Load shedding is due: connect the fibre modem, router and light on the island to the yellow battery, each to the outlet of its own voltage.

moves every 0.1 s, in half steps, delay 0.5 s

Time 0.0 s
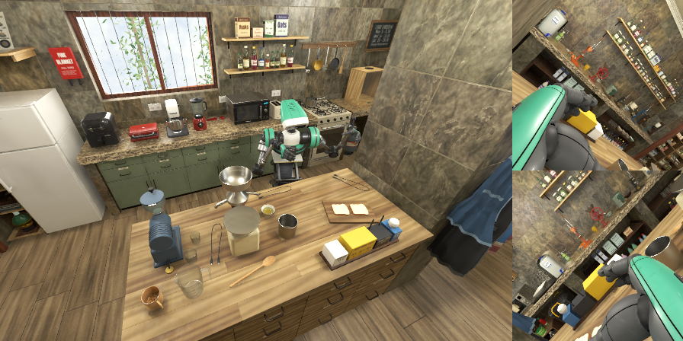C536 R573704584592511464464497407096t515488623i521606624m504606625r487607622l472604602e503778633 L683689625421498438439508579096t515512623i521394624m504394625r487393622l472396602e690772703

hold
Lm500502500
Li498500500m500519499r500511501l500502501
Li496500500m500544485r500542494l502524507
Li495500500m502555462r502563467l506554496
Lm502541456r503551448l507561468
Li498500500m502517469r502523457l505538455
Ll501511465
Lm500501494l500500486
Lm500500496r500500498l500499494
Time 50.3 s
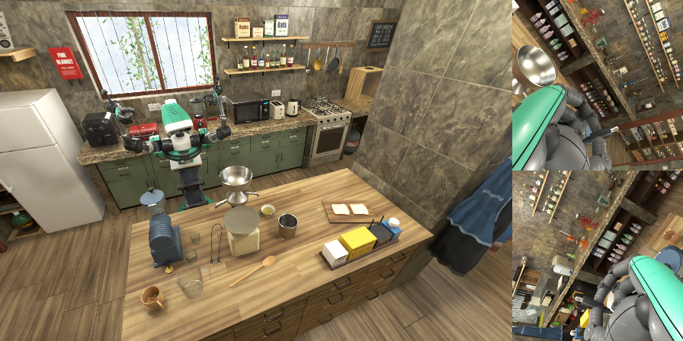C536 R327611528600495493494529405000t518535606i519556608m507545563r490544556l477542551e275687581 L410610595431495427431471567001t518465606i520444608m506454563r490456556l477458551e428690641

B500457500
B500461500
B501466500
B501470500
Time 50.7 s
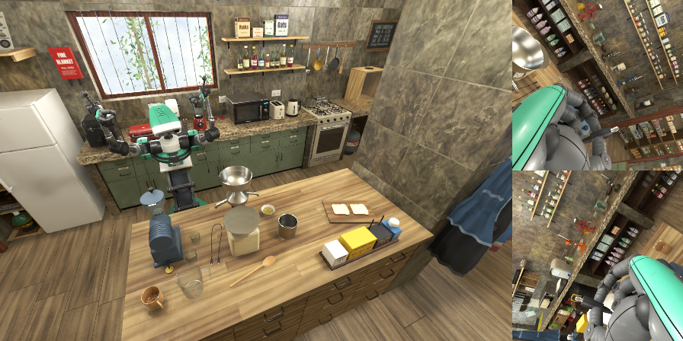C536 R307611519600495493495529405000t518535606i519556608m507545563r490544556l478542551e255687573 L389610587432495427431471567001t518465606i520444608m506454563r490456556l477458551e408690632

B500473500
B500477500
B500482500
B500487500
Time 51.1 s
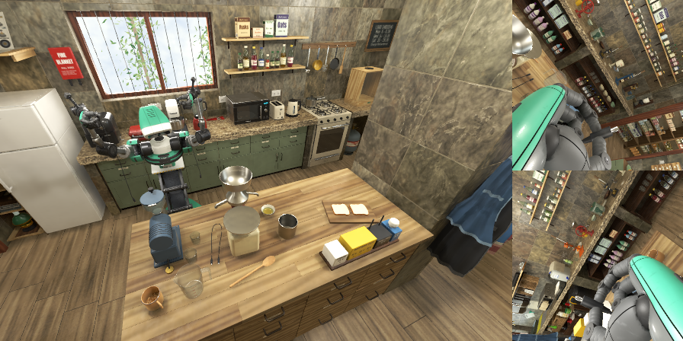C536 R291611513600495493495529405000t518535606i519556608m507545563r490544556l478542551e239687567 L374610581432495427431471567001t518465606i520444608m506454563r490456556l477458551e393690626

B500492500
B500496500
hold
hold
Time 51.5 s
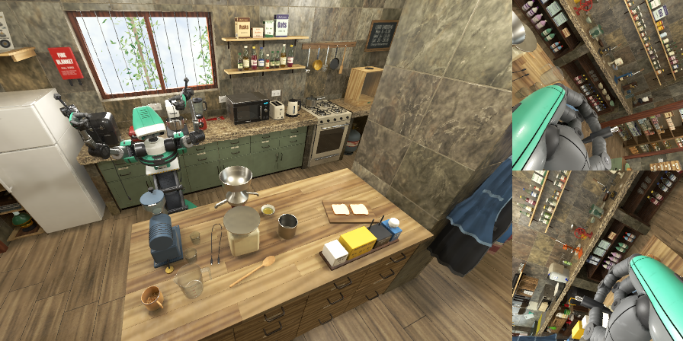C536 R281611509600495493495529405000t518535606i519556608m507545563r490544556l478542551e230687563 L364610577432495427431471567001t518465606i520444608m506454563r490456556l477458551e383690623

hold
hold
hold
hold
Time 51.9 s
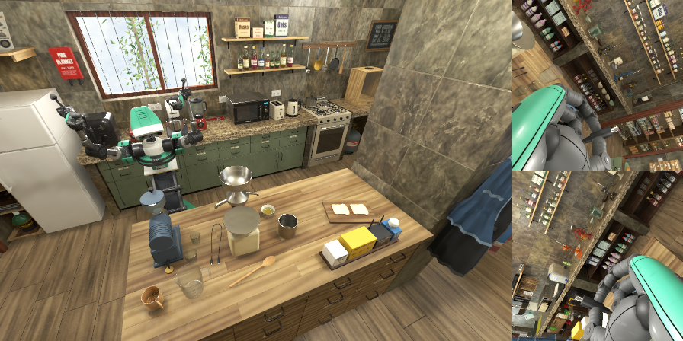C536 R281611508600496493495529405000t518535606i519556608m507545563r490544556l478542551e228687562 L363610576432495427431471566001t518465606i520444608m506454563r490456556l477458551e381690622

hold
hold
hold
hold
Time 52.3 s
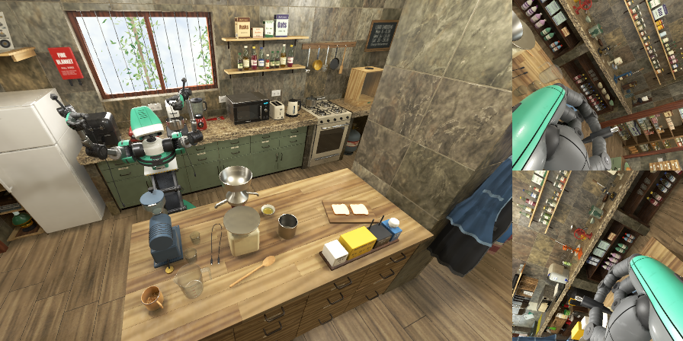C536 R280611509600495493495529405000t518535606i519556608m507545563r490544556l478542551e228687562 L363610576432495427431471567001t518465606i520444608m506454563r490456556l477458551e381690622

hold
hold
hold
hold
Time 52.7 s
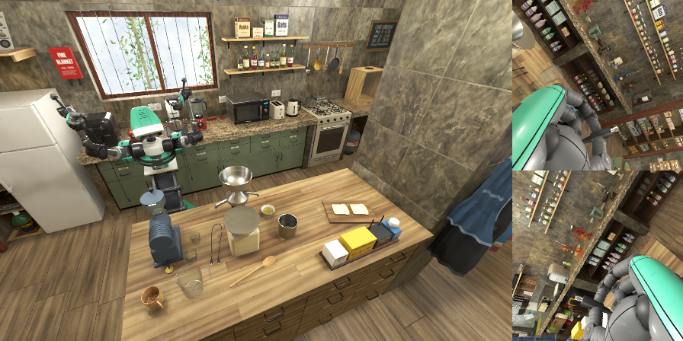C536 R281611509600496493495529405000t518535606i519556608m507545563r490544556l478542551e228687562 L363610576432495427431471567001t518465606i520444608m506454563r490456556l477458551e381690622

hold
hold
hold
hold
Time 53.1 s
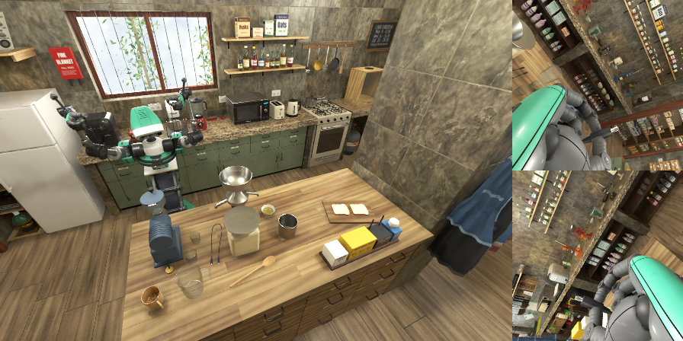C536 R281611509600496493495529405000t518535606i519556608m507545563r490544556l478542551e228687562 L363610576432495427431471567001t518465606i520444608m506454563r490456556l477458551e381690622

hold
hold
hold
hold
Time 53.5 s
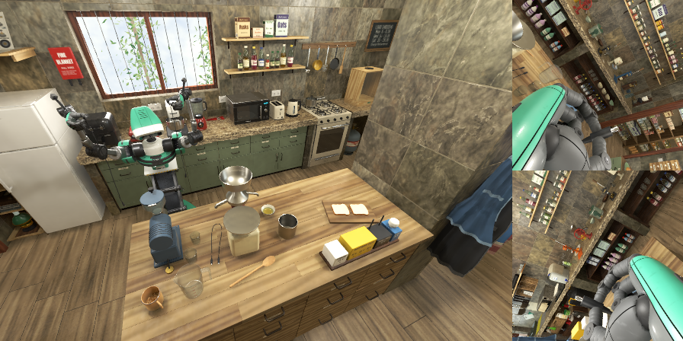C536 R281611509600496493495529405000t518535606i519556608m507545563r490544556l478542551e228687562 L363610576432495427431471567001t518465606i520444608m506454563r490456556l477458551e381690622

hold
hold
hold
hold
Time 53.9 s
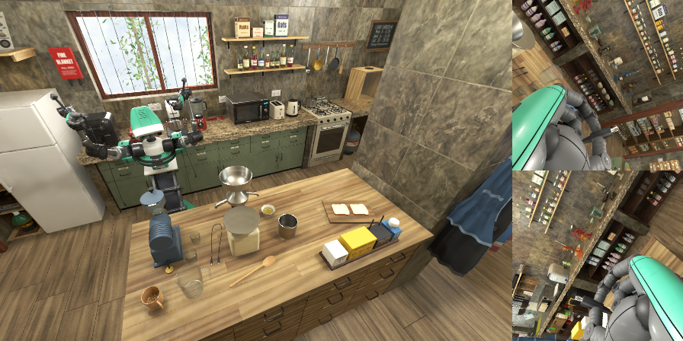C536 R281611509600496493495529405000t518535606i519556608m507545563r490544556l478542551e228687562 L363610576432495427431471567001t518465606i520444608m506454563r490456556l477458551e381690622

hold
hold
hold
hold
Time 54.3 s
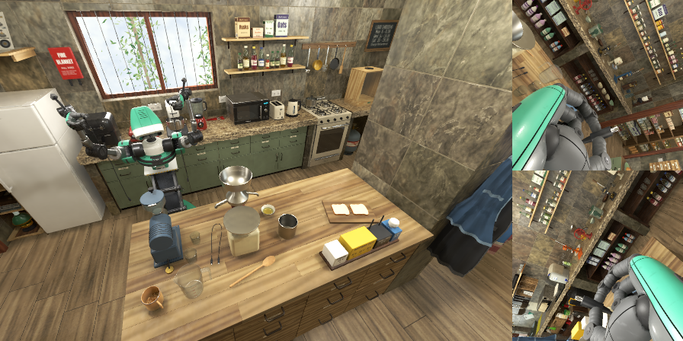C536 R281611509600496493495529405000t518535606i519556608m507545563r490544556l478542551e228687562 L363610576432495427431471567001t518465606i520444608m506454563r490456556l477458551e381690622

hold
hold
hold
hold
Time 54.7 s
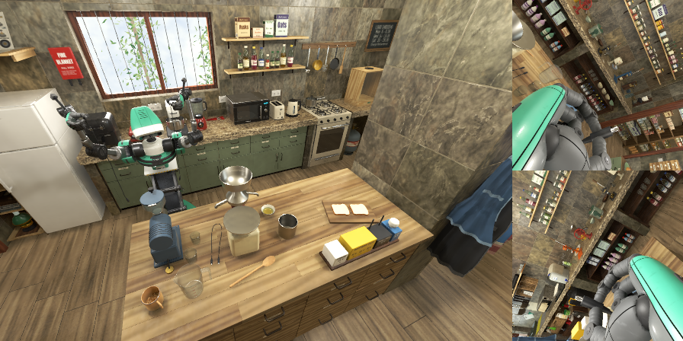C536 R281611509600496493495529405000t518535606i519556608m507545563r490544556l478542551e228687562 L363610576432495427431471567001t518465606i520444608m506454563r490456556l477458551e381690622

hold
hold
hold
hold
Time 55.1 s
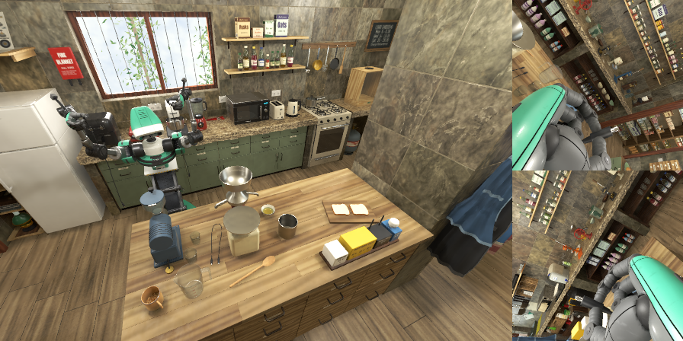C536 R281611509600496493495529405000t518535606i519556608m507545563r490544556l478542551e228687562 L363610576432495427431471567001t518465606i520444608m506454563r490456556l477458551e381690622

hold
hold
hold
hold
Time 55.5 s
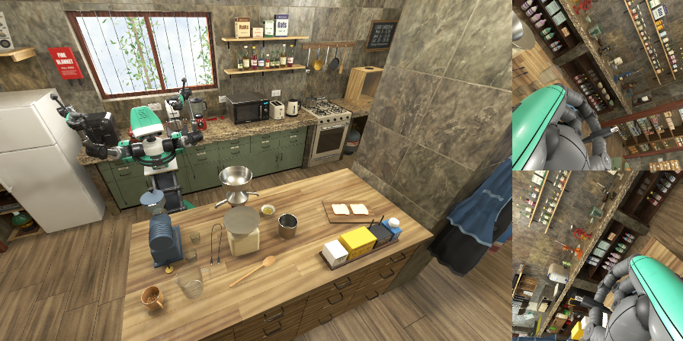C536 R281611509600496493495529405000t518535606i519556608m507545563r490544556l478542551e228687562 L363610576432495427431471567001t518465606i520444608m506454563r490456556l477458551e381690622

hold
hold
hold
hold
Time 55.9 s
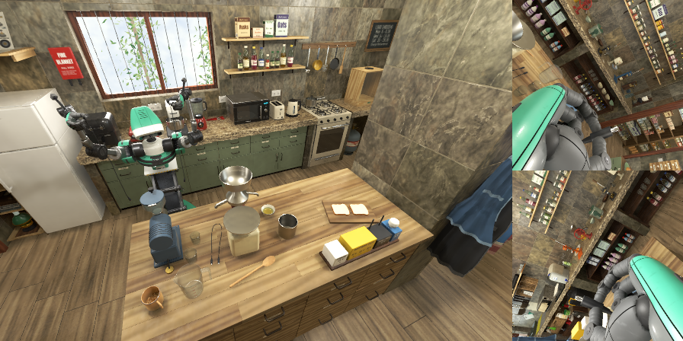C536 R281611509600496493495529405000t518535606i519556608m507545563r490544556l478542551e228687562 L363610576432495427431471567001t518465606i520444608m506454563r490456556l477458551e381690622

hold
hold
hold
hold
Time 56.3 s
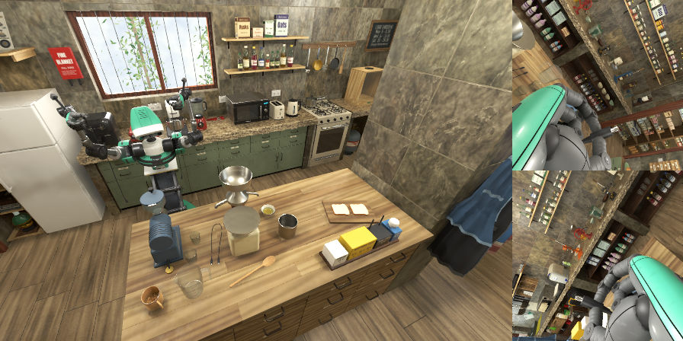C536 R281611509600496493495529405000t518535606i519556608m507545563r490544556l478542551e228687562 L363610576432495427431471567001t518465606i520444608m506454563r490456556l477458551e381690622

hold
hold
hold
hold
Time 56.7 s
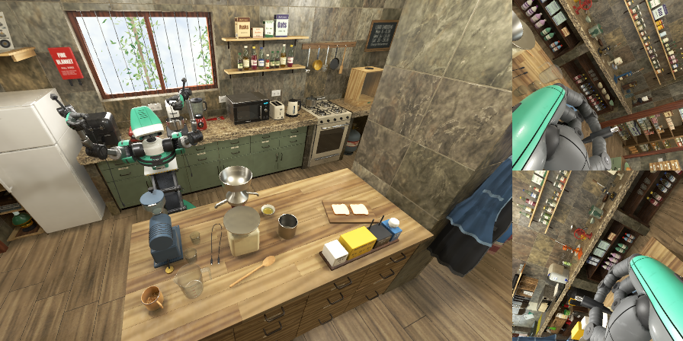C536 R281611509600496493495529405000t518535606i519556608m507545563r490544556l478542551e228687562 L363610576432495427431471567001t518465606i520444608m506454563r490456556l477458551e381690622

hold
hold
hold
hold
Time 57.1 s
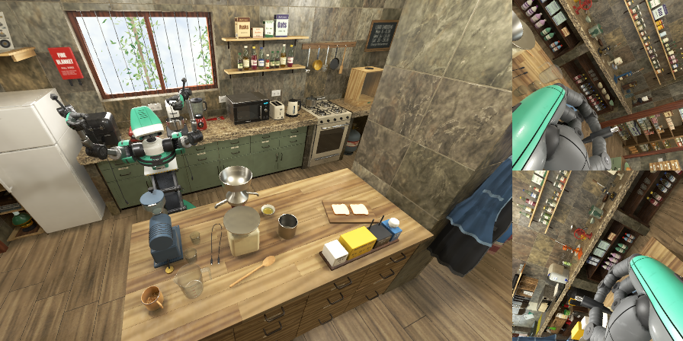C536 R281611509600496493495529405000t518535606i519556608m507545563r490544556l478542551e228687562 L363610576432495427431471567001t518465606i520444608m506454563r490456556l477458551e381690622

hold
hold
hold
hold
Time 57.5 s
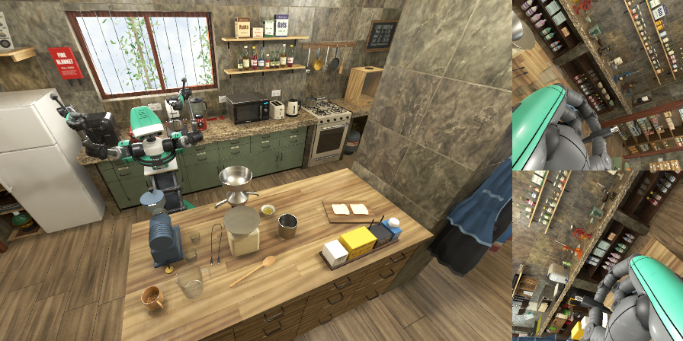C536 R281611509600496493495529405000t518535606i519556608m507545563r490544556l478542551e228687562 L363610576432495427431471567001t518465606i520444608m506454563r490456556l477458551e381690622

hold
hold
hold
hold
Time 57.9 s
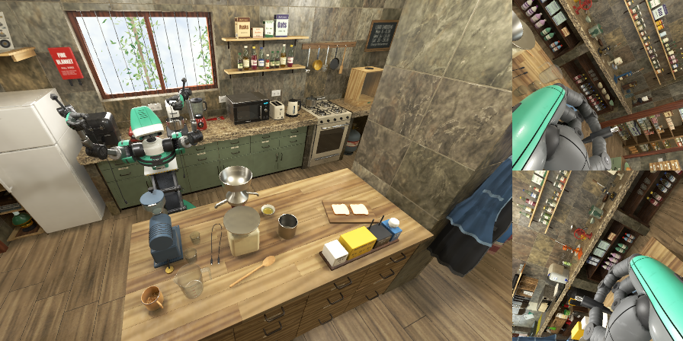C536 R281611509600496493495529405000t518535606i519556608m507545563r490544556l478542551e228687562 L363610576432495427431471567001t518465606i520444608m506454563r490456556l477458551e381690622

hold
hold
hold
hold
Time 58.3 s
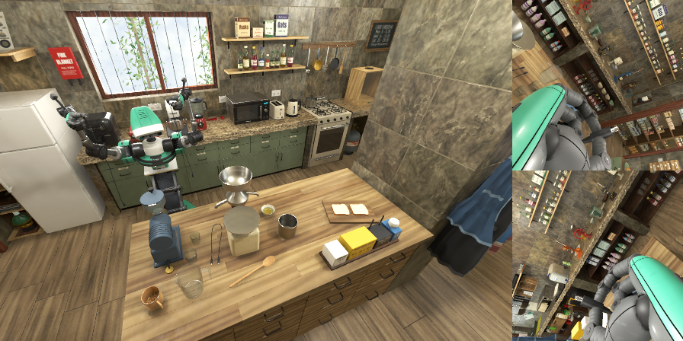C536 R281611509600496493495529405000t518535606i519556608m507545563r490544556l478542551e228687562 L363610576432495427431471567001t518465606i520444608m506454563r490456556l477458551e381690622

hold
hold
hold
hold
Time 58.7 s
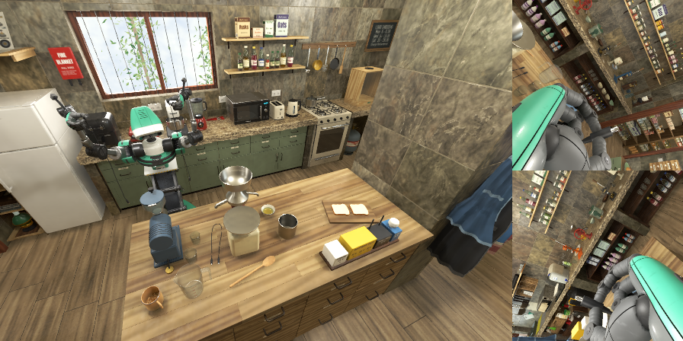C536 R281611509600496493495529405000t518535606i519556608m507545563r490544556l478542551e228687562 L363610576432495427431471567001t518465606i520444608m506454563r490456556l477458551e381690622

hold
hold
hold
hold
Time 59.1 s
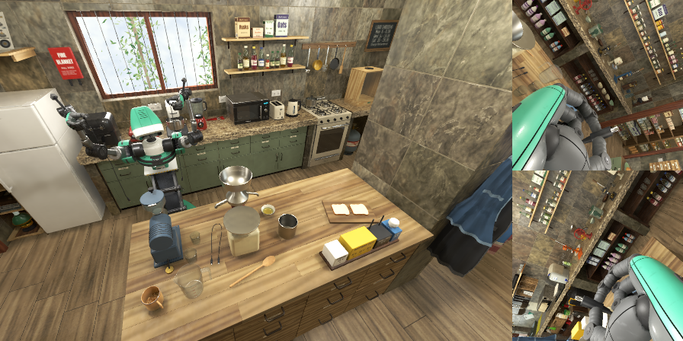C536 R281611509600496493495529405000t518535606i519556608m507545563r490544556l478542551e228687562 L363610576432495427431471567001t518465606i520444608m506454563r490456556l477458551e381690622

hold
hold
hold
hold
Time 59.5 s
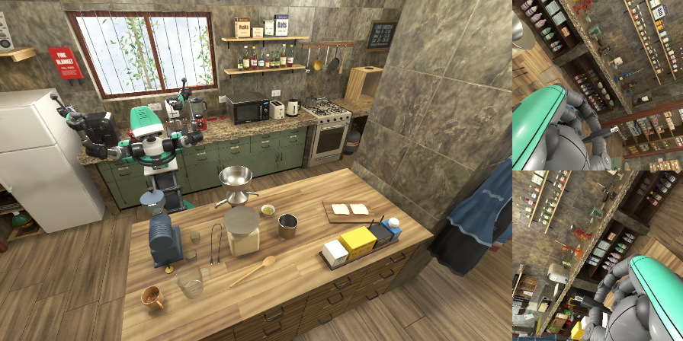C536 R281611509600496493495529405000t518535606i519556608m507545563r490544556l478542551e228687562 L363610576432495427431471567001t518465606i520444608m506454563r490456556l477458551e381690622

hold
hold
hold
hold
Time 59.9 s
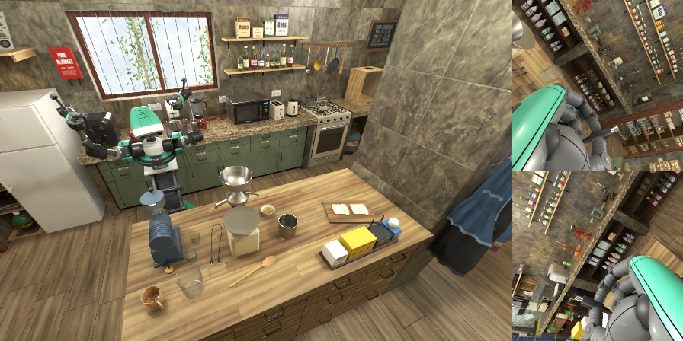C536 R281611509600496493495529405000t518535606i519556608m507545563r490544556l478542551e228687562 L363610576432495427431471567001t518465606i520444608m506454563r490456556l477458551e381690622

hold
hold
hold
hold
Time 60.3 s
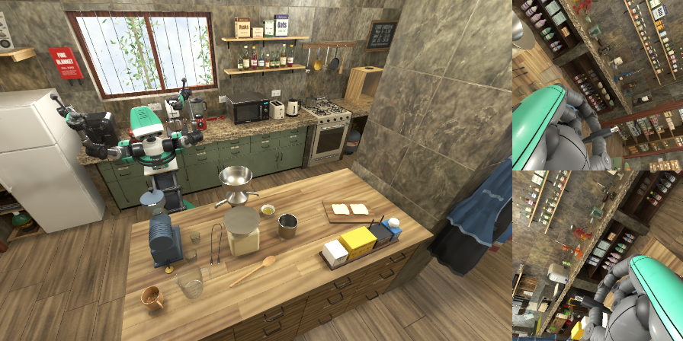C536 R281611509600496493495529405000t518535606i519556608m507545563r490544556l478542551e228687562 L363610576432495427431471567001t518465606i520444608m506454563r490456556l477458551e381690622

B500498501
B500495504
B500492506
B499489508
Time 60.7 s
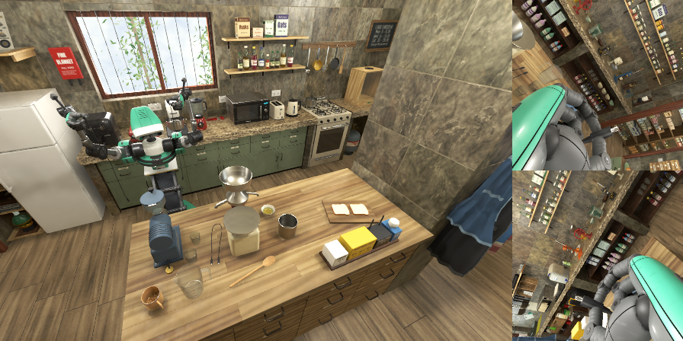C536 R281611509600496493495529405000t518535606i519556608m507545563r490544556l478542551e228687562 L363610576432495427431471567001t518465606i520444608m506454563r490456556l477458551e381690622

B499485511
B499482514
B499479515
B499477517
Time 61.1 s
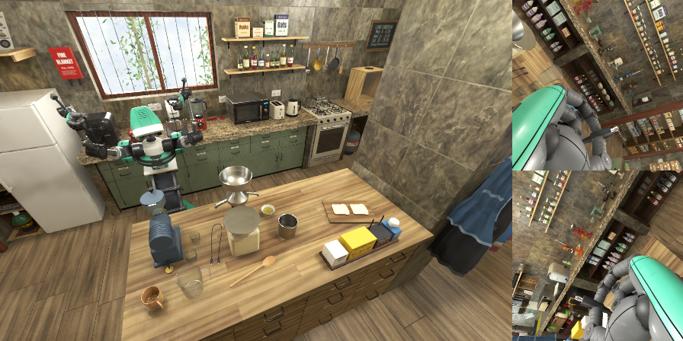C536 R281611508600496494495529404000t518535606i519556608m507545563r490544556l478542551e227687561 L363610577432495427431471566001t518465606i520444608m506454563r490456556l477458551e380690622

B499473520
B499470523
B499467525
B499465526
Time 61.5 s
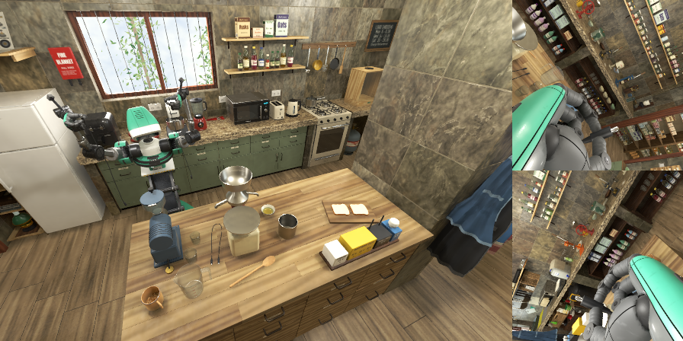C536 R279611506600496498499529404000t518535606i519556608m507545563r490544556l478542551e224687557 L358610578435495424428471563001t518465606i520444608m506454563r490456556l477458551e374690624

B499462528
B499460530
B499457532
B499454534
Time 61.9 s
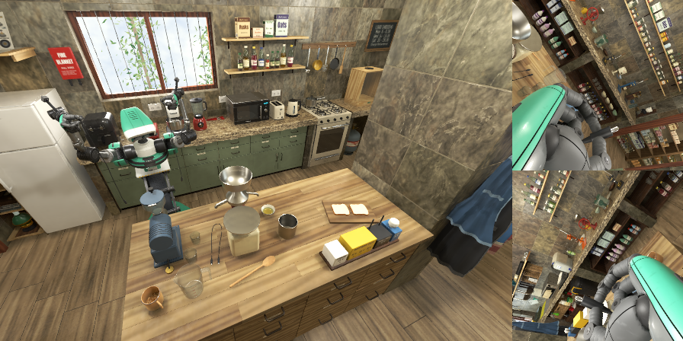C536 R277611502600496505506529405000t518535606i519556608m507545563r490544556l478542551e219687549 L351610579441495420424471558001t518465606i520444608m506454563r490456556l477458551e365690626

B499452536
B499450537
B499448539
B499446541
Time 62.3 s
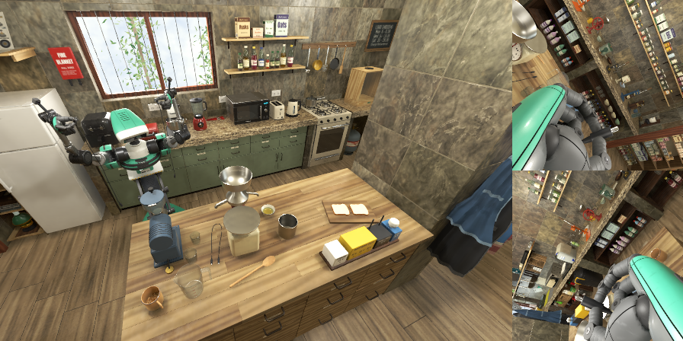C536 R275611497599496513513529405000t518535606i519556608m507545563r490544556l478542551e213687539 L343610579447495415420471552001t518465606i520444608m506454563r490456556l477458551e351690627

B499444542
B499442543
B499441544
B499439545
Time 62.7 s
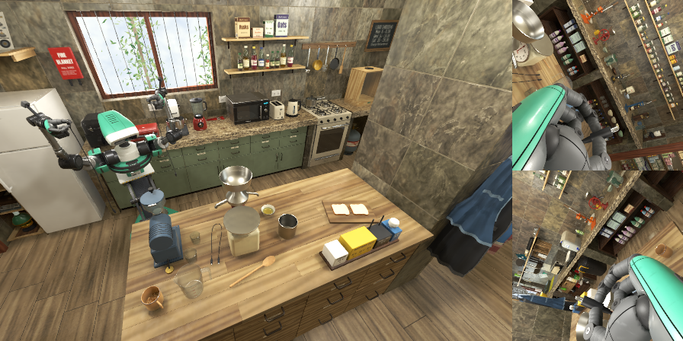C536 R272611490597496523524529407000t518535606i519556608m507545563r490544556l478542551e206687524 L331610579457495410414471543001t518465606i520444608m506454563r490456556l477458551e334690628

B500438546
B500437547
B499436548
B499435549
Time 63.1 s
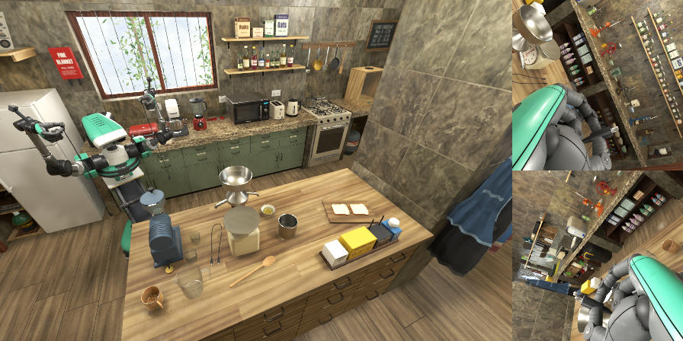C536 R271611481593496535535529411000t518535606i519556608m507545563r490544556l478542551e201687508 L317610577468495405410471532001t518465606i520444608m506454563r490456556l477458551e315690626

B499434549
B499433549
B499433550
B500433550
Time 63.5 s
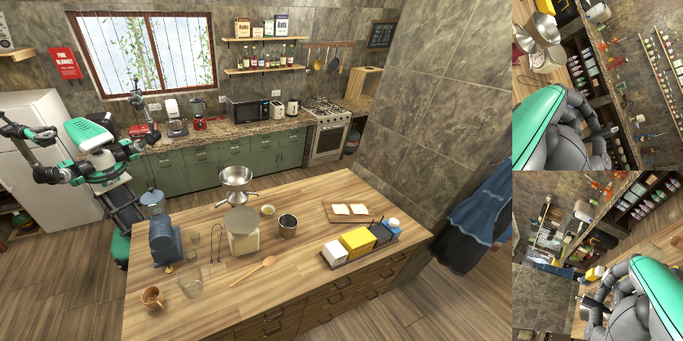C536 R271611472588496548547529417000t518535606i519556608m507545563r490544556l478542551e197687488 L304610573482495402406471519001t518465606i520444608m506454563r490456556l477458551e294690621

B500433550
B500433550
B499433550
B499433550
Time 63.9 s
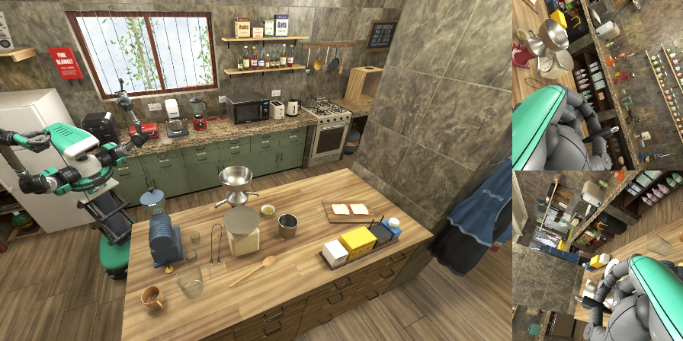C536 R271611460579495562560529425000t518535606i519556608m507545563r490544556l478542551e197687468 L287610566498495400404471503001t518465606i520444608m506454563r490456556l477458551e273690613

B499433550
B500434549
B500435548
B500436548
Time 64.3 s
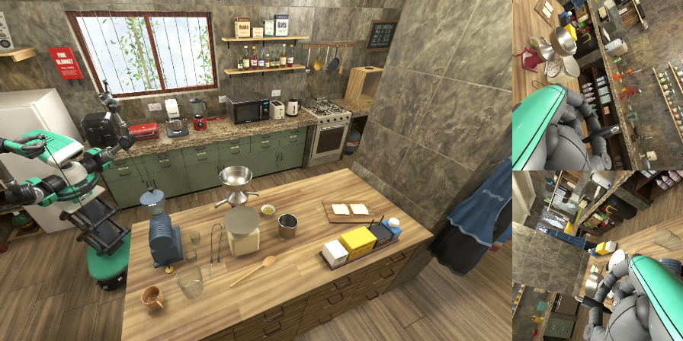C536 R274611452570496571569529434000t518535606i519556608m507545563r490544556l478542551e199687447 L276610559511495401405471491001t518465606i520444608m506454563r490456556l477458551e253690602

B499437547
B499439546
B499440545
B499441544
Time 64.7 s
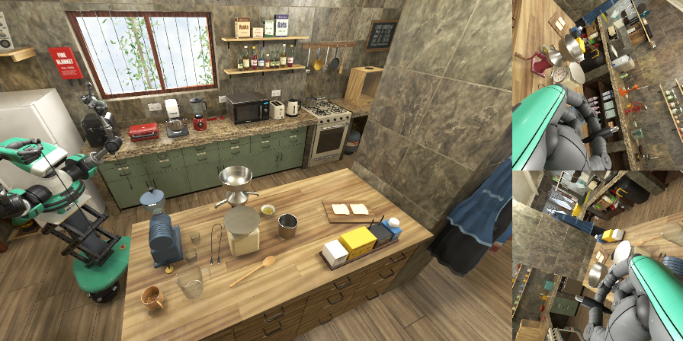C536 R277611442559495580578529444000t518535606i519556608m507545563r490544556l478542551e204687427 L264610549525495403407471478001t518465606i520444608m506454563r490456556l477458551e236690588

B499443542
B499445541
B499447540
B499449538
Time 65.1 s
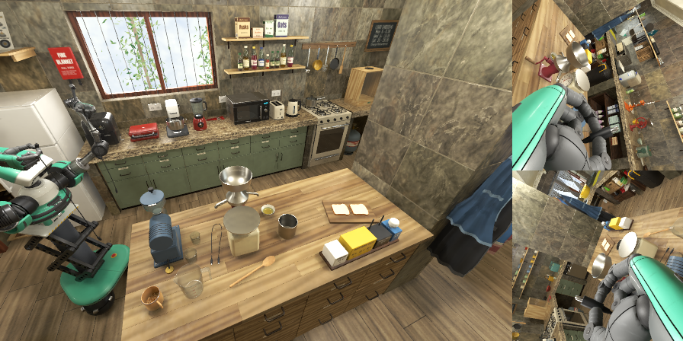C536 R282611434546495589585529457000t518535606i519556608m507545563r490544556l478542551e212687409 L253610537539495408412471464001t518465606i520444608m506454563r490456556l477458551e221690573

B499451536
B499453535
B499455534
B499458532
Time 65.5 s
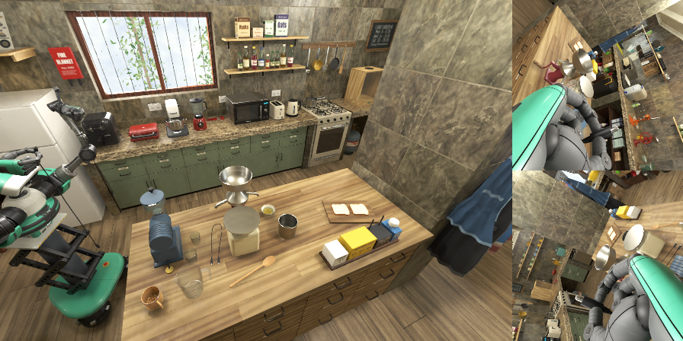C536 R287611428537495593589529466000t518535606i519556608m507545563r490544556l478542551e220687394 L247610527549495413416471455001t518465606i520444608m506454563r490456556l477458551e210690558

B499460529
B499463527
B499466526
B499469524
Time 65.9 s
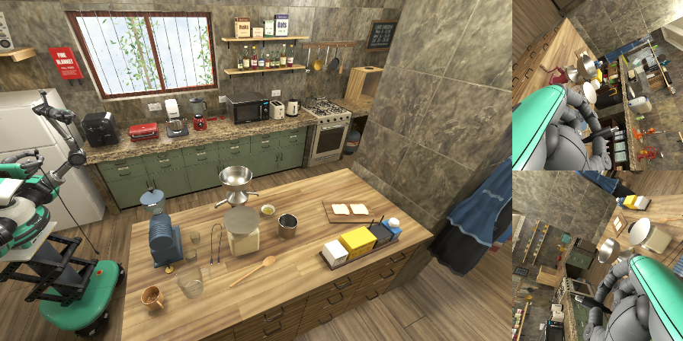C536 R293611422526495597593529477000t518535606i519556608m507545563r490544556l478542551e229687382 L242610516559495419422471445001t518465606i520444608m506454563r490456556l477458551e201690544

B499471521
B499474519
B499478517
B499481515
